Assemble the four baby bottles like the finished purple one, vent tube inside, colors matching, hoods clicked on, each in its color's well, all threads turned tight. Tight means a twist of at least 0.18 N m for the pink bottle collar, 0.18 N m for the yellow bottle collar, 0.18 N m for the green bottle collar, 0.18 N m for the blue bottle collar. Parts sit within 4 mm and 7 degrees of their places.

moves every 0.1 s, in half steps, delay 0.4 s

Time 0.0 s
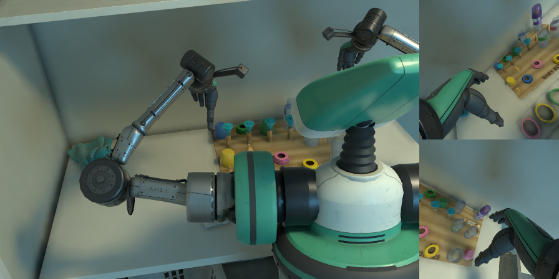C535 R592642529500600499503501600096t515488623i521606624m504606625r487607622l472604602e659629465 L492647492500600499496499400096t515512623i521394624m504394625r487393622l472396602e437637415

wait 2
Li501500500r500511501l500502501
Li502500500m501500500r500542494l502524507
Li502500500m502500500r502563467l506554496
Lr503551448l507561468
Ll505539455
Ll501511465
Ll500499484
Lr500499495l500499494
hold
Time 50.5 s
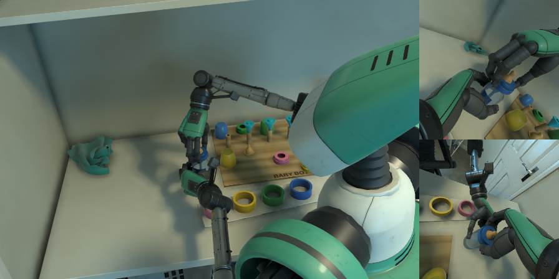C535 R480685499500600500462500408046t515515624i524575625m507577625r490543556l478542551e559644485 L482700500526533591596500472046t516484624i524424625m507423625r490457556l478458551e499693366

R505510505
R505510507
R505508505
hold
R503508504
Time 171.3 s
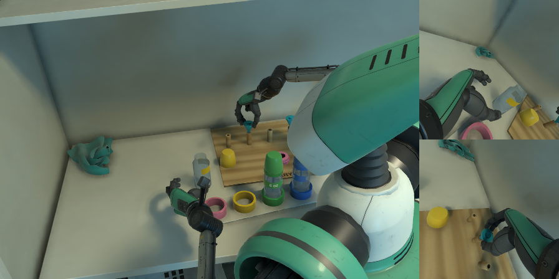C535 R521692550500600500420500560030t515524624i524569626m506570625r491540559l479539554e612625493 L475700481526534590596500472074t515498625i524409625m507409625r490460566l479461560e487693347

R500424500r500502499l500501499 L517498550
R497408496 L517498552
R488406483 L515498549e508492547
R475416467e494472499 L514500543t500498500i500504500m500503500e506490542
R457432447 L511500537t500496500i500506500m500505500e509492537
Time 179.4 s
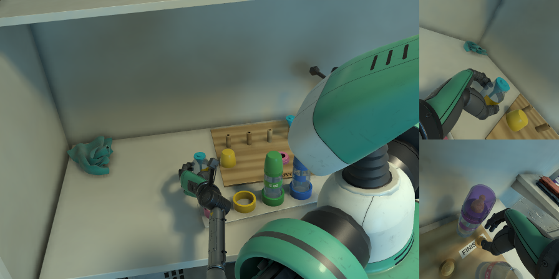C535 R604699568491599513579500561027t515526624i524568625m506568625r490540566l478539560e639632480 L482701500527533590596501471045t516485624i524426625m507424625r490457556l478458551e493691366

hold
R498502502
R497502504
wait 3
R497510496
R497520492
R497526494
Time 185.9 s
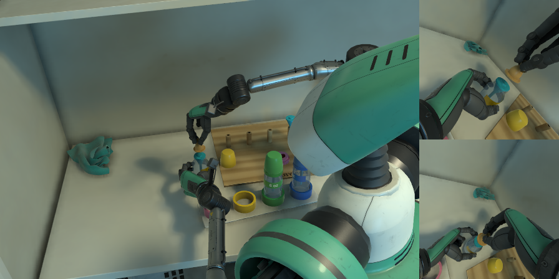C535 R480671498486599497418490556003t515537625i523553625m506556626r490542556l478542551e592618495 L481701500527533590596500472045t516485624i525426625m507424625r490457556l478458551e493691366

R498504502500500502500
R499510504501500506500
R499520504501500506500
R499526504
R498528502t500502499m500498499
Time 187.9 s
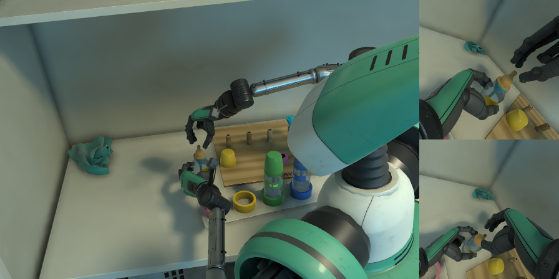C535 R482673499483599497418488556033t515523625i523571626m506571626r490540565l479539558e596619495 L481701500527533590596500471045t516485624i525426625m507424625r490457556l478458551e493691366

R603534519499496492500
R603538519501496494500
R603540517501498494500
R603542517499498492500e581532443
R601544517499498492500e573532440
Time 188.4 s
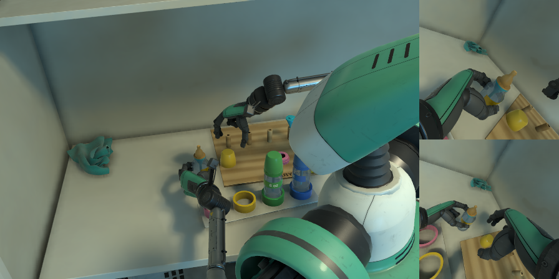C535 R508676503488599498417491555068t515505624i523588625m506588625r490540566l479539559e619624491 L481701500527533590596500471045t516485624i525426625m507424625r490457556l478458551e493690366

R599544517501498494500e568532434
R597544517501498494500
R599548517501498492500
R595550518501498492500
R587550517501498494500e535508443
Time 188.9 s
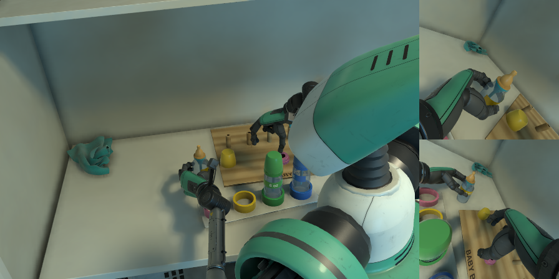C535 R536687507493600499415495552068t515505625i523589625m506588625r490540566l479539559e642632477 L481701500527533590596500471045t516485624i525426625m507424625r490457556l478458551e493691366

R566542511499498496500e525508458
R543534508e513504476
R521520505500500498500
R504508503500500498500
hold
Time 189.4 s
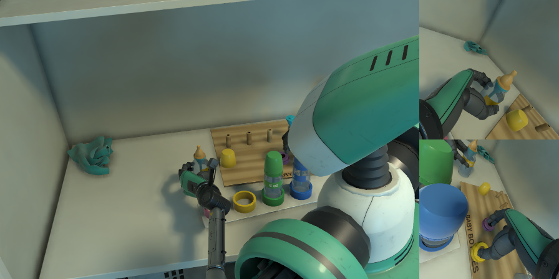C535 R562699512499600500414499551068t515505625i523589625m506588625r490540566l479539559e656636460 L481701500527533590596500471045t516485624i525426625m507424625r490457556l478458551e493691366

hold
hold
R500510500
R502520500
R502526500
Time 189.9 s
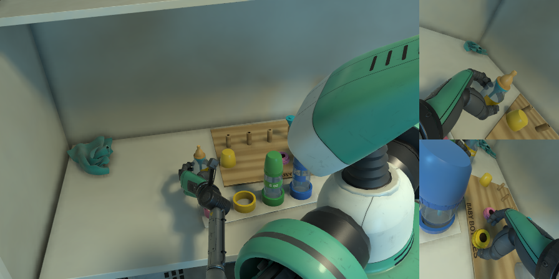C535 R568704513500600500414500550068t515505625i523589625m506588625r490540566l479539559e658637457 L481701500527533590596500471045t516485624i525426625m507424625r490457556l478458551e493691366

R500528500t500502500i500496500m500497500
R498528500t500504500i500494500m500495500
R498522502t500504500i500494500m500495500
R500512502t500504500i500494500m500495500
Rt500504500i500495500m500495500 Lt501456485
Rt500504500i500495500m500495500
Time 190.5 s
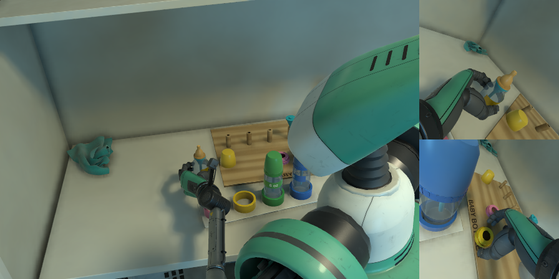C535 R568709512500600500414500550067t515505625i523588625m506588625r490540566l479539559e657636458 L481701500527533590596500471045t516485624i525426625m507424625r490457556l478458551e493691366

R498500500t500504500i500495500m500495500
Rt500504500i500496500m500495500
Rt500504500i500496500m500495500
Rt500502500i501500500m500499500
Rt500509499i500497500m500497499r500500498l500500499
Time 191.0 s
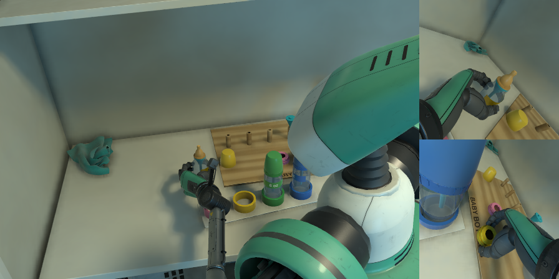C535 R568712513500600500414500550053t515511625i523579625m506580625r490540566l479539559e657636459 L481701500527533590596500471045t516485624i525426625m507424625r490457556l478458551e493691366

Rt501516498i499494499m500494498r500500497l501500497
Rt501518497i499492499m500492498
R498498502t501519497i499491499m500490498r500500497l501501497
R494484501500498500500r500500497
R486468500500494500500i499490498l500500498e500506498
R467456496500484500500m500490497r500500497l500500498
R447450493500474500500
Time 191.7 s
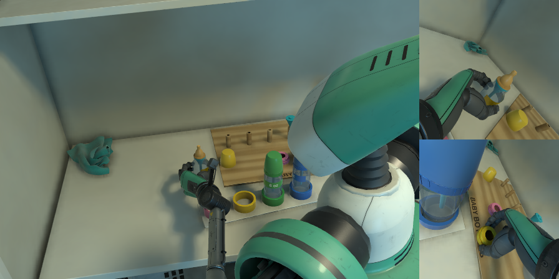C535 R568712512500600500414500550046t516515624i524575625m506577625r490540563l479539557e657636459 L481701500527533590596500471045t516485624i525426625m507424625r490457556l478458551e493691366

R430446491500468498500r500501497l500501498
R424444490500466498500
R422444490500464500500
R422448490500464500500i499492499r499501498l500501498
R422450488500464500500
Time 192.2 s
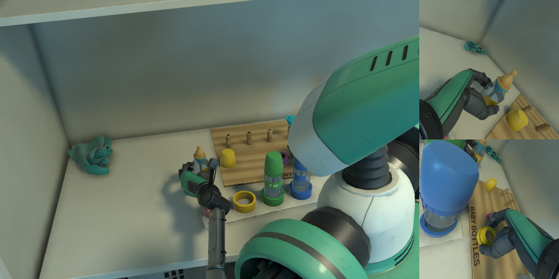C535 R562703512500600500409500540045t516515624i524574625m506576625r490540559l479540554e655636461 L481701500527533590596500471045t516485624i525426625m507424625r490457556l478458551e493691366

R422452488498464500500
R422454490498464500500r500502499
R422456490500464500500
R422456490500464500500
R422458490500464500500e421468541
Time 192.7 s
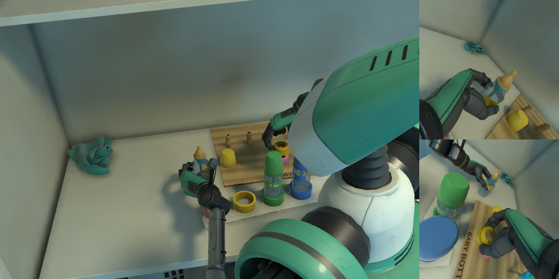C535 R541688508501600500400500509046t516515624i524574625m506576625r490542556l478541551e643632477 L481701500527533590596500472045t516485624i525426625m507424625r490457556l478458551e493691366

R422462490500464502500e416464535
R422464490500464502500e411468528
R422468490500464500500
R422470490500464500500
R422476490500464500500
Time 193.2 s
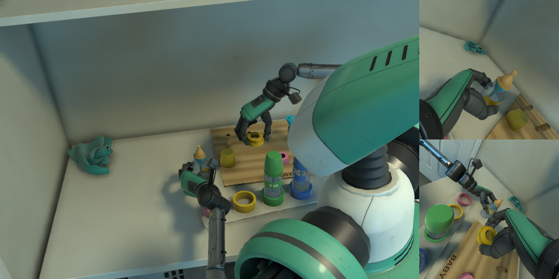C535 R521676505501600500403501475046t516515624i524574625m506576625r490543556l478541551e623625490 L481701500527533590596500472045t516485624i525426625m507424625r490457556l478458551e493691366

R422482490500464500500
R422492490500464500500
R426502490500466500500
R436520490500472500500 Lt502456485i496525492
R451534492500478500500
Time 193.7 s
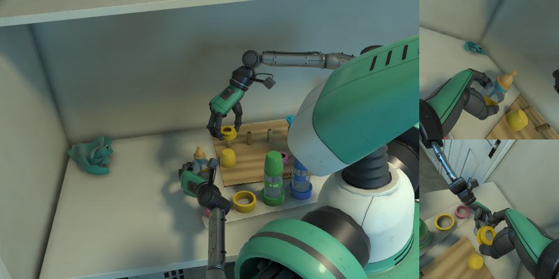C535 R500668502500600500417500444045t516515624i524574625m506576625r490543556l478541551e598619495 L481701500527533590596500472045t516485624i525426625m507424625r490457556l478458551e493691366

R469542498500486502500
R486540500502494502500e477510497
R494524503502498500500
R498508502
hold
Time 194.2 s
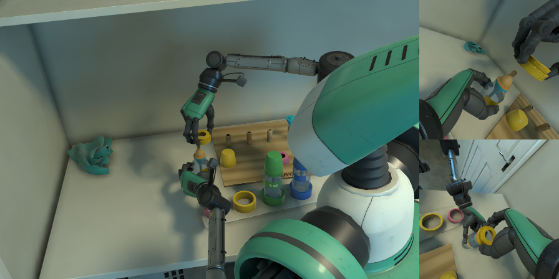C535 R482670499500600500437500423045t516515624i524574625m506576625r490543556l478541551e573621493 L481701500527533590596500471045t516485624i524426625m507424625r490457556l478458551e493691366

hold
hold
R502508500
R502514498
R500524500
R498530502
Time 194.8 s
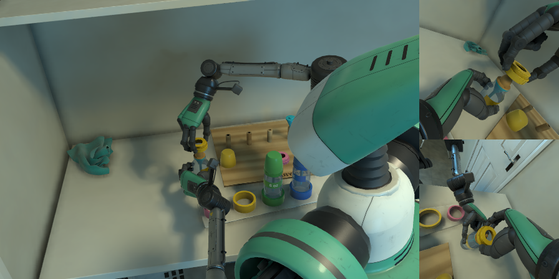C535 R480675499500600500439500421045t516515624i524574625m506576625r490543556l478541551e570623492 L481701500527533590596501471045t516485624i524426625m507424625r490457556l478458551e493691366

R500534502
R500530500
R500526502
R498522502
R498512502
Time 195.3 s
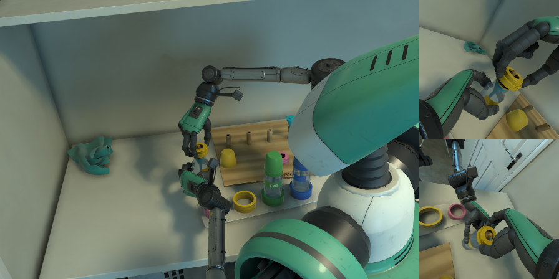C535 R481681499500600500439500421045t516515624i524574625m506576625r490543556l478541551e570625492 L481701500527533590596501471045t516485624i524426625m507424625r490457556l478458551e493691366

hold
hold
Lt500456485
hold
hold
